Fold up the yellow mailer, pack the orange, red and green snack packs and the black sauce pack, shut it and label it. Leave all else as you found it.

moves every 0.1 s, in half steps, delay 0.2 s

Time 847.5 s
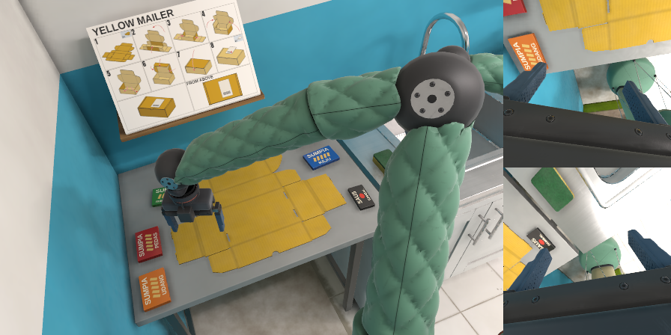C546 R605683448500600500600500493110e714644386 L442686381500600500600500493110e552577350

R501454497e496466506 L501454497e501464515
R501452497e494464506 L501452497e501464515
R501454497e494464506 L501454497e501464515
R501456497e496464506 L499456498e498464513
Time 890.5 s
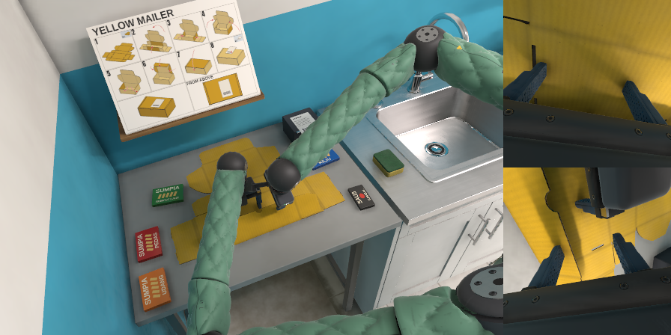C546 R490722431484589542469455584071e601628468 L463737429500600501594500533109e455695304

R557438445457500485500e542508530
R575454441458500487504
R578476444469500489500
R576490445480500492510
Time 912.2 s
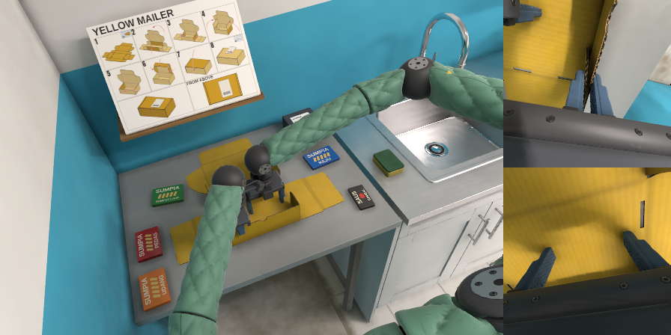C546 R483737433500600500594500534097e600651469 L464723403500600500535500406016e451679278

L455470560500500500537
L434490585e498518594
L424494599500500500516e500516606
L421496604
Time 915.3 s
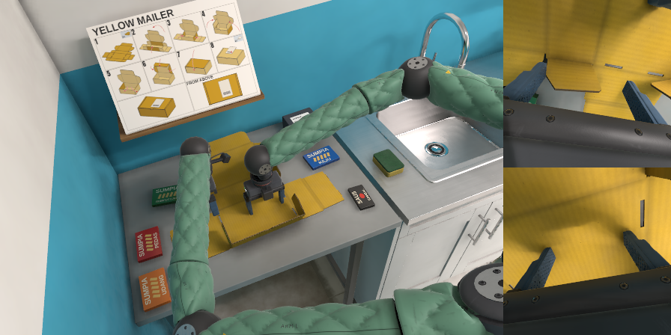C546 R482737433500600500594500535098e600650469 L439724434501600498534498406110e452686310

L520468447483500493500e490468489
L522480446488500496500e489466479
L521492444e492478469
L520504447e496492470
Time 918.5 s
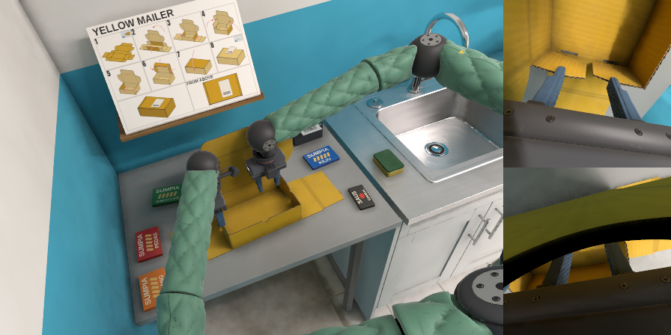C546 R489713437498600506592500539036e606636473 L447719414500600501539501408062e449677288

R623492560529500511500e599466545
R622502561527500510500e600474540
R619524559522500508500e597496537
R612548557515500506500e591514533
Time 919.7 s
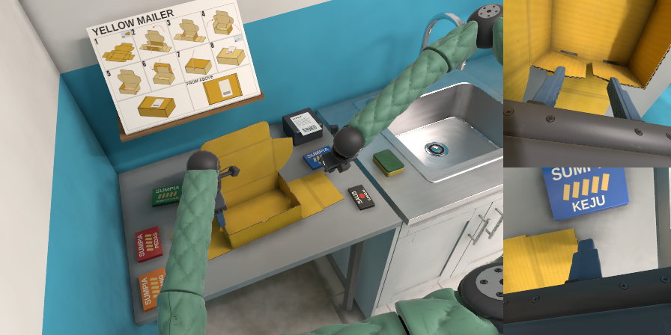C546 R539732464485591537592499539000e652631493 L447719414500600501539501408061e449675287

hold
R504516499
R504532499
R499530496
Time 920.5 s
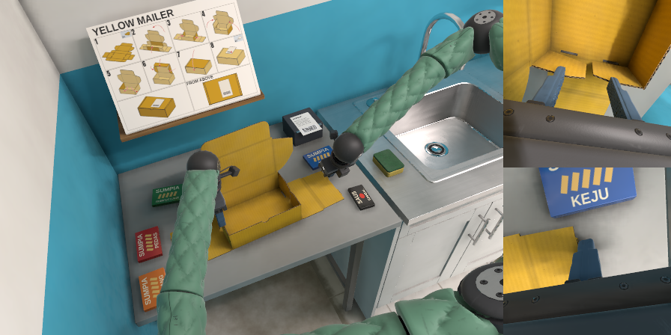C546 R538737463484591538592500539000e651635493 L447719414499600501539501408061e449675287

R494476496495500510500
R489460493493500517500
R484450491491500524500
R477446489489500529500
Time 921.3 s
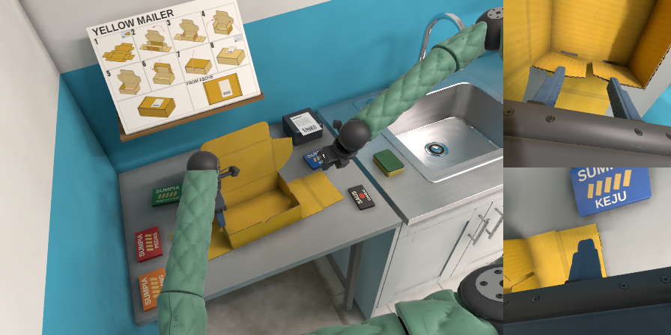C546 R533725461467589530590520538000e659634495 L447719414499600501539501408061e449676287

hold
R517492507506498487500
R532492513512500473500
R536510513515500468500e454470488
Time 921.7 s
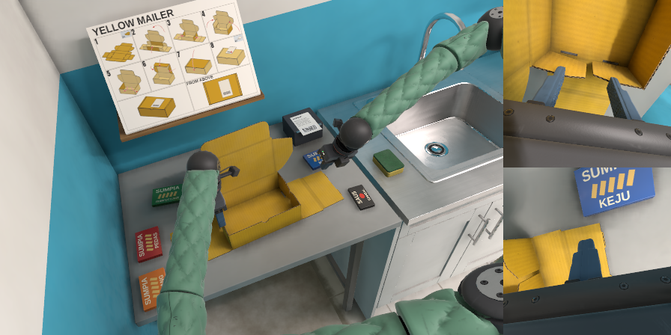C546 R533724460465589529590523538000e660634495 L447719414500600501539501408061e449675287

R531534511512500473500e459490491
R522544508507500483500
R511538503
R504520501
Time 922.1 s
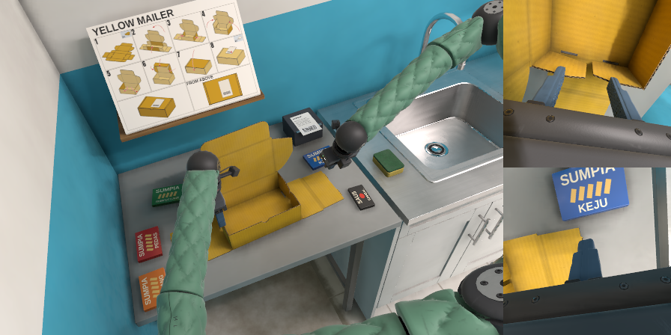C546 R538727463481591536592503539000e654629493 L447719414499600501539501408061e449675287

hold
hold
hold
R500516500
R498532501
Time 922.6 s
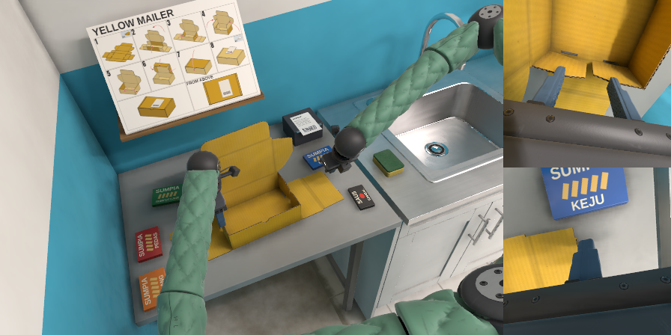C546 R539732463484591537592500539000e653631493 L447719414499600501539501408061e449676287

R495526497
R492508494e477506495
R489498493e475500494
R489494493e482502496
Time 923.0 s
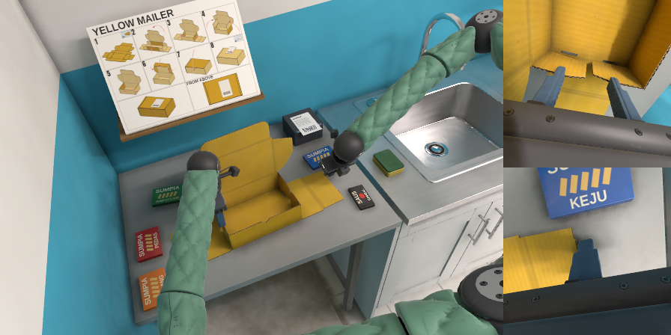C546 R539737464484591537592500539000e651635493 L447719414499600501539501408061e449676287

R491486492499498504500
R492476494497498509500
R490462495491500518500
R485454492489500525500
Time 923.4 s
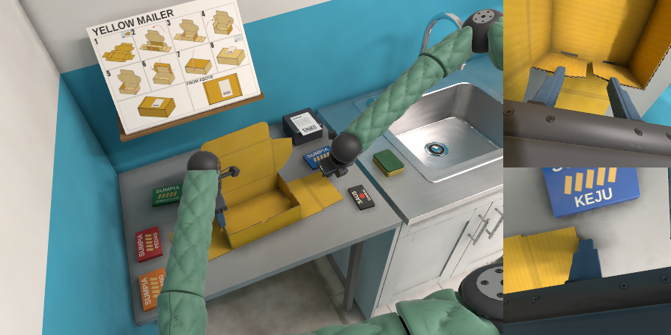C546 R537736463484591538592500539000e649634492 L447719414499600501539501408061e449675287

R477448489489498529500e541506509
R473452488488498527500
R479470488492500520500
R492490494
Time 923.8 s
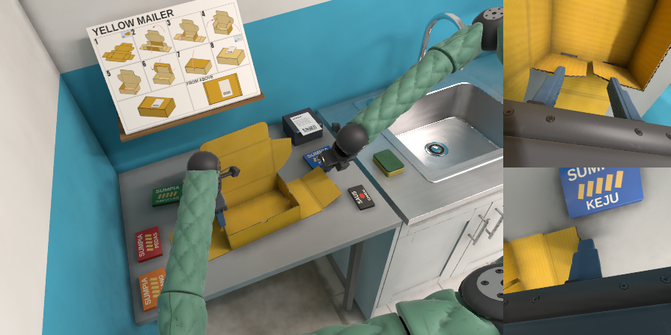C546 R535728462471590532591515539000e657633494 L447719414499600501539501408061e449675287

R497498497
hold
hold
R479494488496498512500
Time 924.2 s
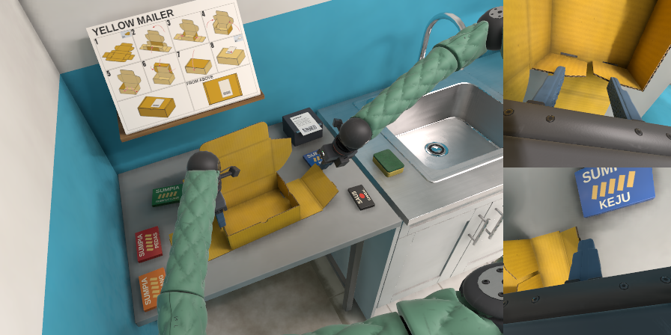C546 R532724461464589529589524538000e660634495 L447719414499600501539501408061e449675287

R459488478490498520500
R451496474490500520500e487534500
R455504479494500515500
R466510482
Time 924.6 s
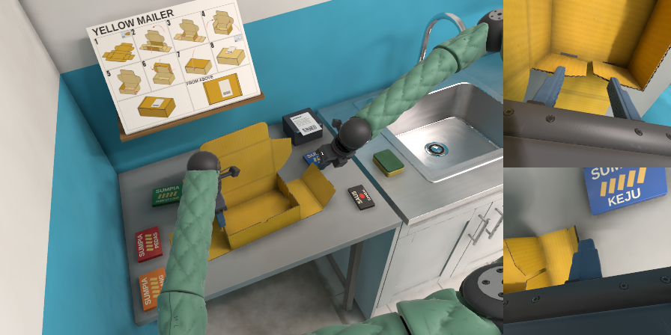C546 R528723459458587526587531538000e660637495 L447719414499600501539501408061e449675287

R477508489499500503534
R487488492499500503500
R490466495499500503540e493486498
R480454490501500502540 Le503516514
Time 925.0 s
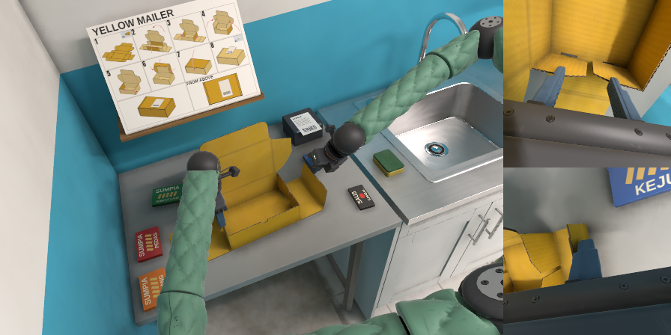C546 R521724455453585524586537536000e655641494 L447719414499600501539502408061e449675287

R463460483
R443468475
R432484468499500498496
R426494468501498496500e415502474
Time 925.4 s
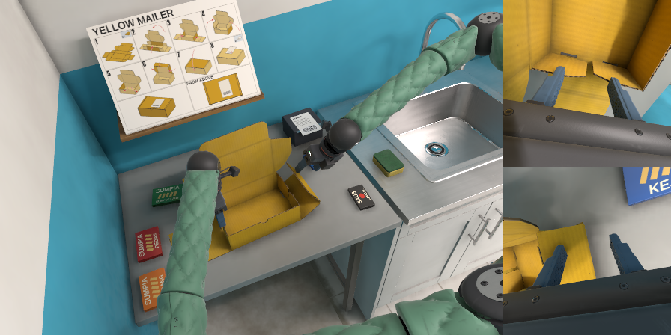C546 R516717453452585524585538536062e651636493 L447719414499600501539501408062e449675287

R428504469502498493486e410502469 Le502512512
R438510472504500492500e416508469
R450510477506500492504e424504468
R467528484508500485500
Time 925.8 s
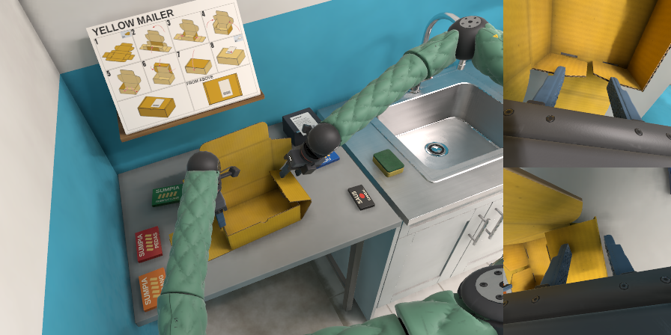C546 R503716448454586524586535537048e635636488 L447719414499600501539502408061e449676287

R482552491509500476500
R495574497509500472497
R501576502511500471486
R508550504510500473500e446510470
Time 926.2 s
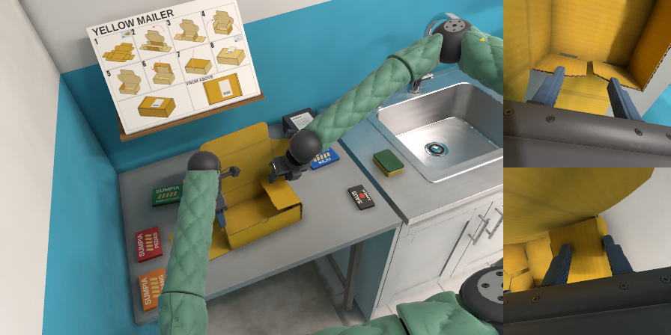C546 R494718444465589530590523538048e621634482 L447719414499600501539501408062e449676288

R513542502509500478460
R518526504506500487490
R520518504501500496490
R513510502498500501493
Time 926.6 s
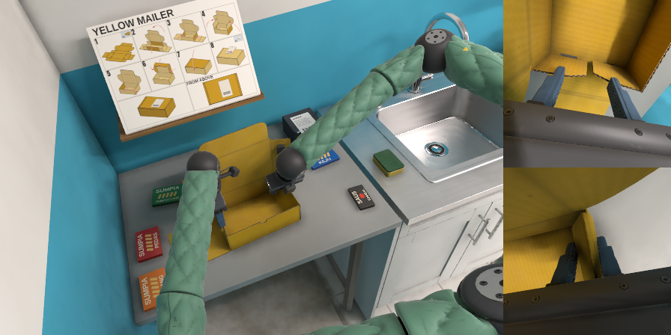C546 R495731444483591537592502539024e611635476 L447719414499600501539502408062e449675287

R509506501500500500484
hold
hold
hold
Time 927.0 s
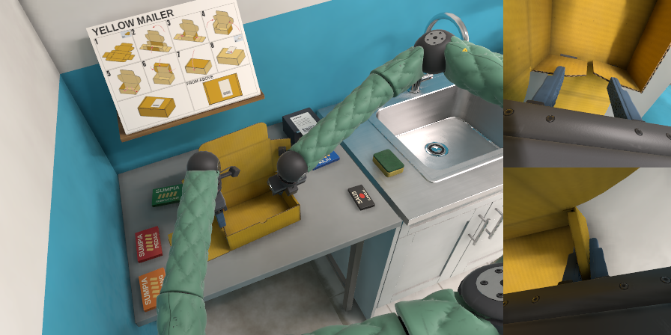C546 R496733445484591537592500540009e611636476 L447719414499600501539502408062e449675287

hold
hold
R507516502500500500505
R507530502
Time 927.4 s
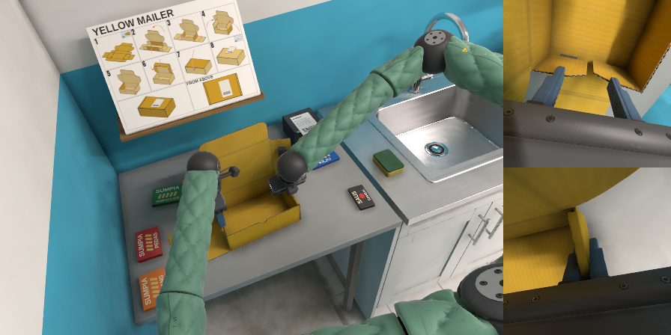C546 R497733445484591537592500540008e611636476 L447719414499600501539502408062e449675287

R507546502e490536495
R505550503498500501505e489536493 Le501516510
R505546503
R504538507504502501505
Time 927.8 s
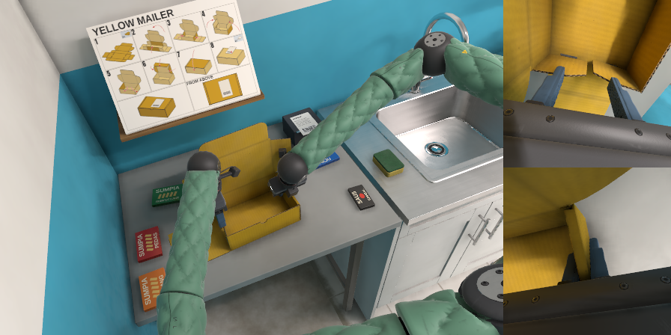C546 R497735445484591537592500540009e611638476 L447719414499600501539502408062e449675287

hold
hold
R503516509 L502498499
R503500509 L499480498499496498492
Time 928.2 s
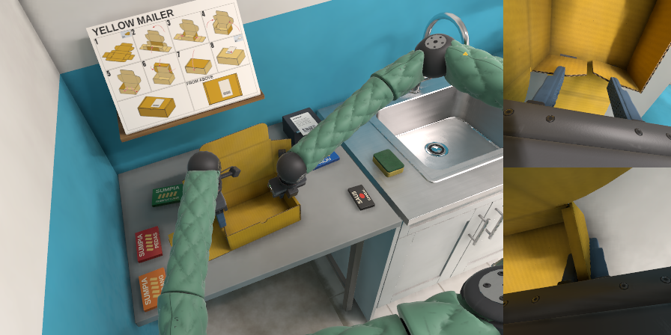C546 R497736444485593533592500540009e611639476 L447720414499600501539501408062e449676288

R503498509 L487472498506476498500
R506498504508500504500 L473468496513452496480
R513500502 L462472494519434494500
R516500503 L453472492522424490487
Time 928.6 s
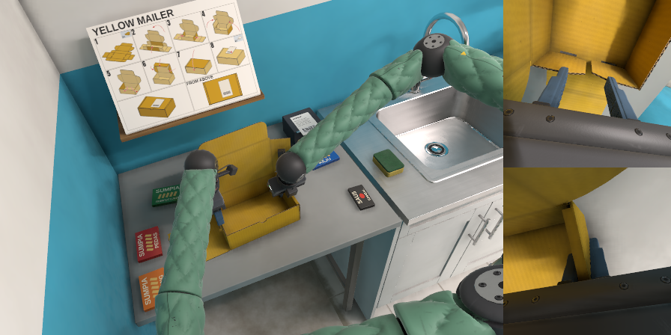C546 R496736445485593535592500540009e612639477 L445718414500600502545502411054e449675287

R516500505 L451476493522424490500
R515502506 L444478491522422490487
R512506504 L442488490522420490500
R508510504e489506493 L437496487522420490495
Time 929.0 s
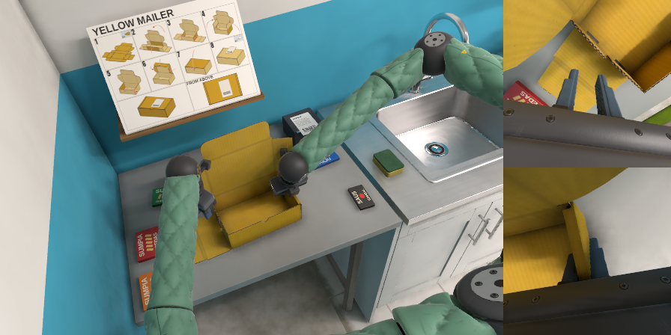C546 R498736445485592536592500539009e613638478 L436713413502599517583508444026e449673278

R505510503e487508492 L422516482521422493500e506498468
L406538477521424493495e507498470
L401562476521430493500
L416584475516442492500
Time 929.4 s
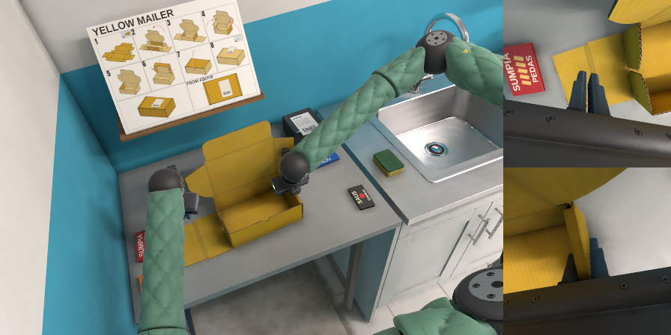C546 R499736446485592535592500539009e614638478 L425712411496595529599507491005e451672269

L448578484509466497500
L483564493504486501500
L503536501
hold
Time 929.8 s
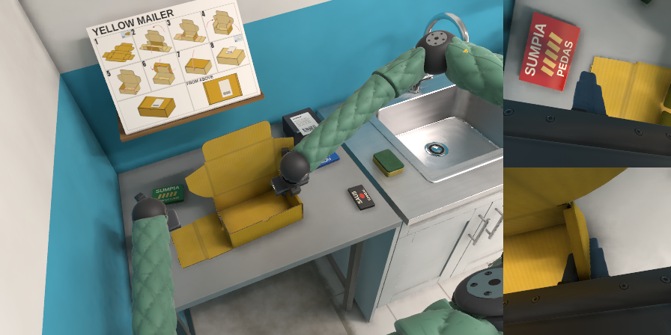C546 R499736446485592535592500539009e614638478 L405727405485592537592500539000e452673264

hold
hold
L502498499
L502500499
L499516503500502500500
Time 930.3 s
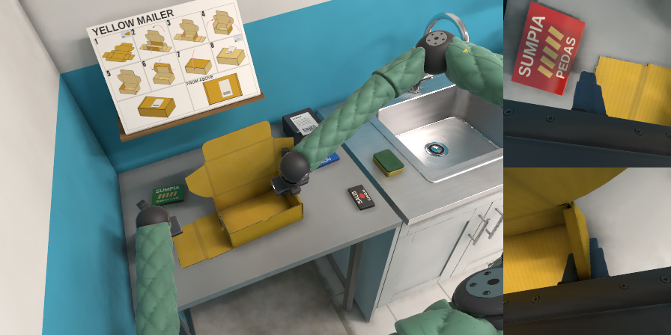C546 R499736446485592535592500539009e614638478 L405732405484591537592500540000e453674264

L496530506
L500524506
L508508504
L515498506
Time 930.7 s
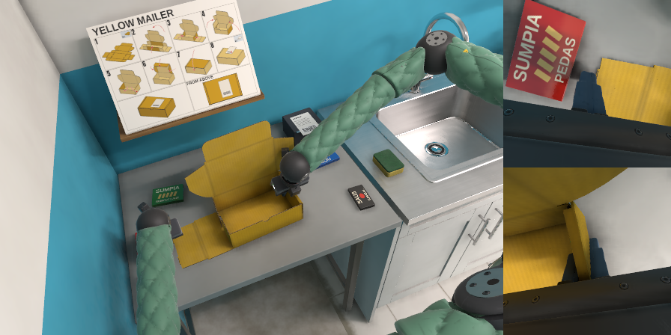C546 R499736446485592535592500539009e614638478 L404737406484591537592500539000e453676265

L516494505
L514486504501502496500
L514476504503502491500
L517462507507500483500
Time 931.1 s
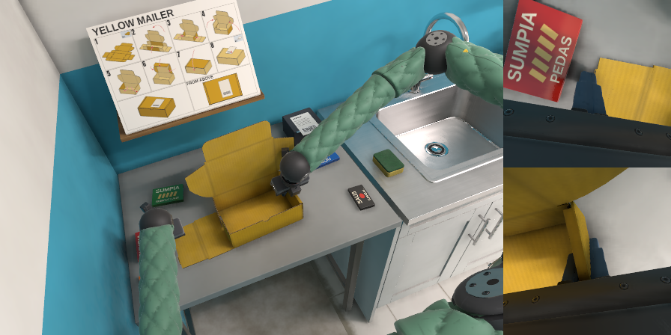C546 R499736446485592535592500539009e614638478 L405737407484591537592501539000e453677266

L522452509511500475500
L529448511513502470500
L534452512512502473500
L527470510507500483500
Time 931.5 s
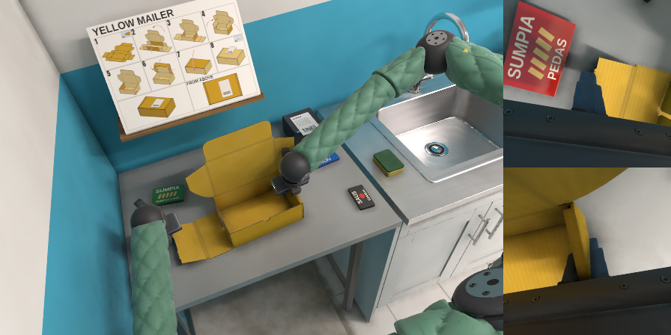C546 R499736446485592536592500539009e614637478 L407729408495591542591487539000e453675265

L517488507503500491500
hold
hold
L527494512504500488500
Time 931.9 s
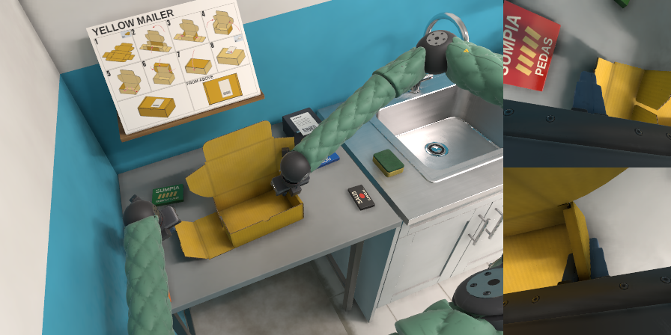C546 R499736446485592536592500539009e614638478 L410724409504589545590476538000e453675265

L547486520510500480500e499514517
L556496523510500480500e501516515
L554514522506500485500
L544524519
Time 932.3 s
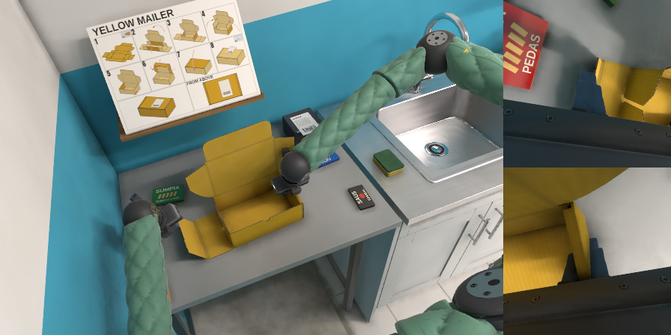C546 R499736446485592536592500539009e614638478 L415721411511586549587468537000e453675265

L527508512501502497534
L518486504
L513464502500500500540
L523454507500500500535
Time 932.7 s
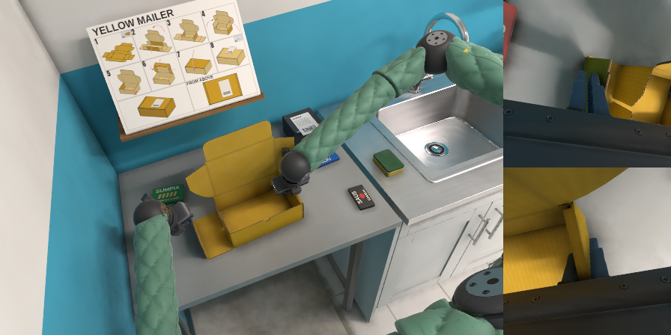C546 R499736446485592536592500539009e614638478 L422725414516585550586463536016e453677266

L541458516
L561468524
L575478530500500500497
L578494531499500503500
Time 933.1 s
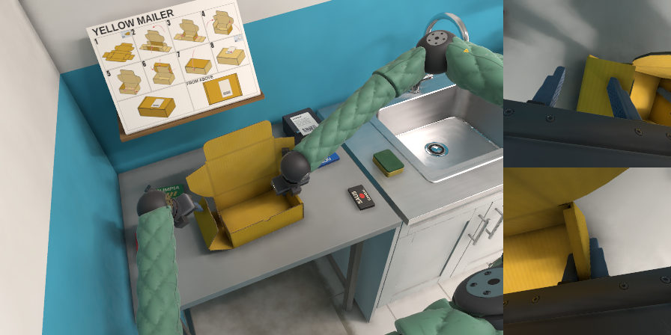C546 R499736446485592535592500539009e614638478 L428717416516585550586463536061e452676266

L575504530498500507483
L566510526497500509500
L558514523495500510504
L539528514492500515500
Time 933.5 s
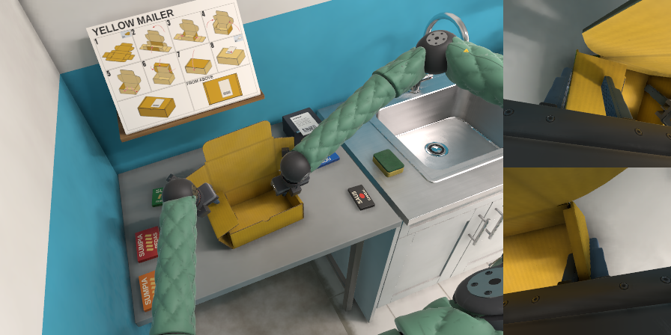C546 R499736446485592536592500539009e614638478 L443716423513586550587466536044e452678270

L522540508491500522500e499514528
L509552501488500527495
L501552497487500532486
L497550497489500529500
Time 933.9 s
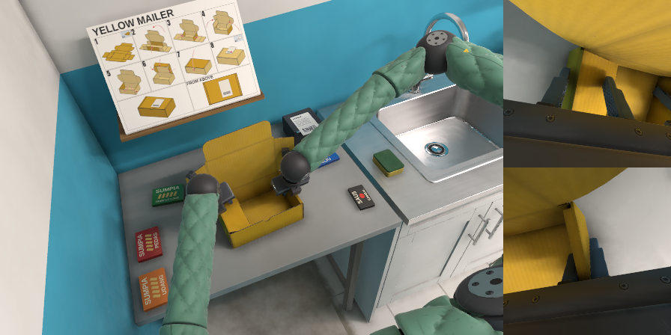C546 R499736446485592535592500539009e614638478 L449721425504589546590476538048e452681274

L492542494489500525460
L492532494494500513465
L490520495
L496514495499502498500
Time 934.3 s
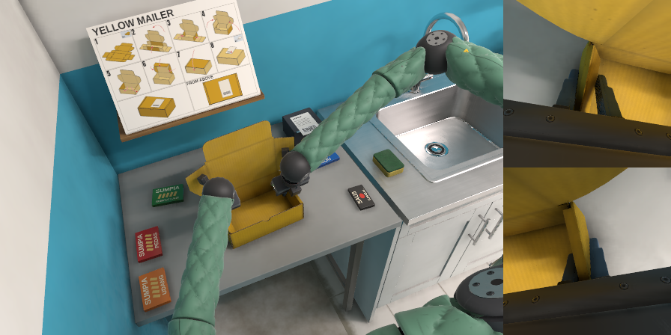C546 R499736446485592536592500539009e614638478 L447731425486591538592498539025e452683277

L501510497
hold
hold
hold
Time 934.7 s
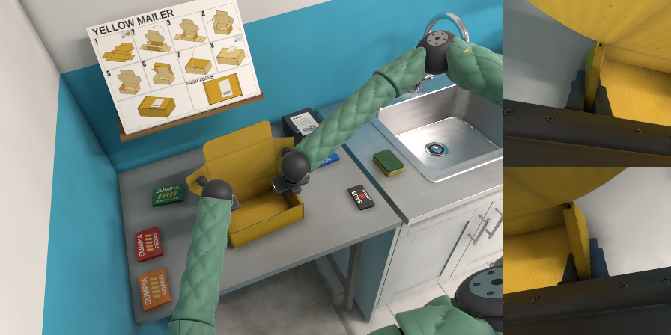C546 R499736446485592535592500539009e614638478 L445732424484591538592500538009e452683277

hold
hold
R504508507505500503510 L502522499499500498510
R507510508505502503505 L499536498499500498505
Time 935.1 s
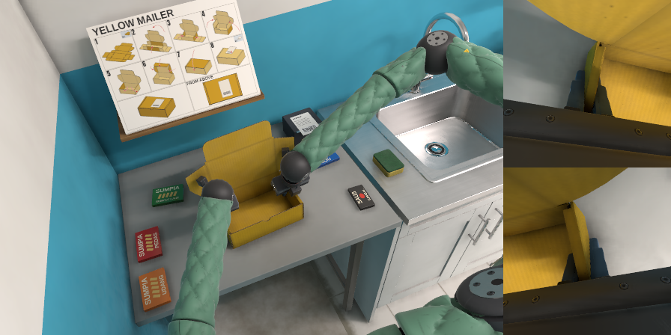C546 R499736446485592535592500539009e614638478 L445732424484591538592500539009e452683277

R505520509 L497548499
R505532509 L498542501
R505538509 L496542501
R505540509 L496544501
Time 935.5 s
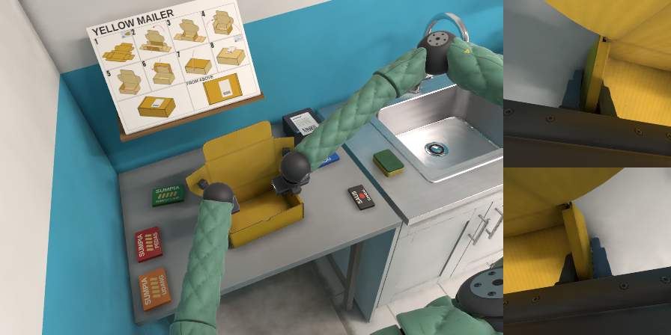C546 R500736446485592536592500539014e614638478 L445735424484592537592500539017e453684277

R505540509 L494544502
R503536509508500504506 L494540502503500503505
R503524509 L495526504
R501508510509500503518e494494496 L495512504506500504517
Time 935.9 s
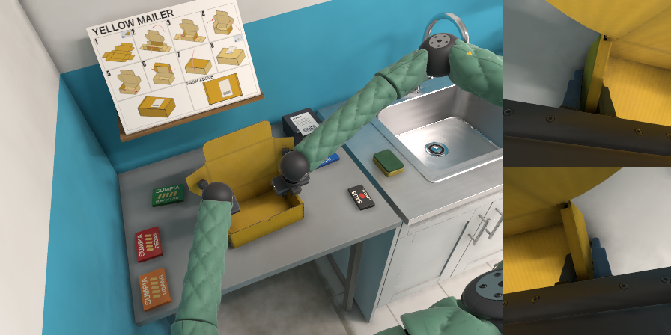C546 R500736446486593534592500538014e613640478 L446736423486593535592499538015e453685278

R501490510 L496492506e500498494
R499474509 L500476506
R502474506 L502476506
R508482497
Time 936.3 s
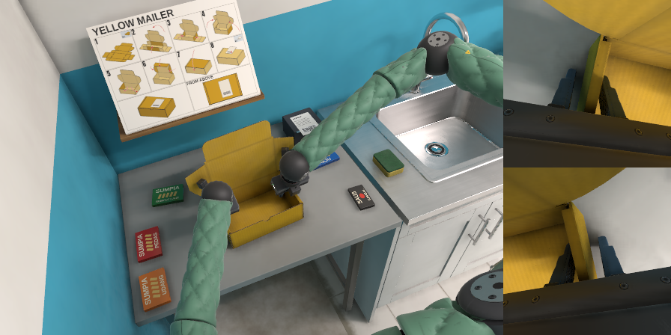C546 R499735447486593535592499538032e613638477 L445735424485593535592500539033e452685278

hold
R507490496
L503494497501500502497
L500498500500500500496
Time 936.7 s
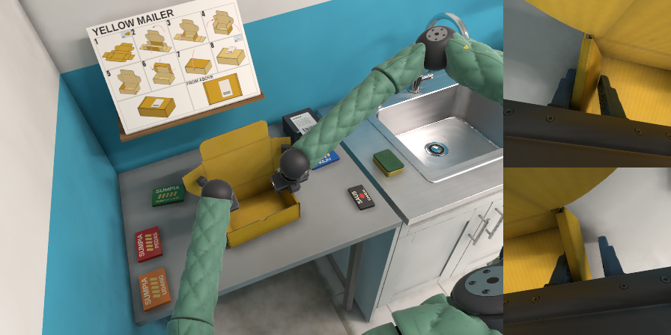C546 R499733447485592537592500538032e614634478 L445733424485592537592500538033e452683277

L500498500500500500509
R503502501 L502498499
hold
hold
